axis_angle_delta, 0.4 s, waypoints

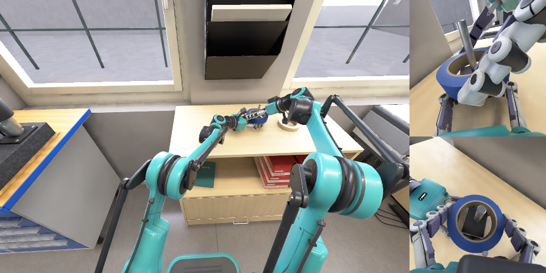R 735 -310 477, 60 39 -70, 53 -85 -3, 107. L 728 -329 437, 34 -91 -23, -94 -35 0, 63. Camera 57 -6 967, 73 -3 -69, -5 -100 0

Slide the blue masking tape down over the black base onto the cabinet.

right position: -0.9 0.6 -0.2; rotation: -0.02 0.06 1.00 8.7; gripper: 9.8
left position: 0.7 -0.2 -0.6; rotation: -0.12 0.05 -0.99 4.4; gripper: 5.4
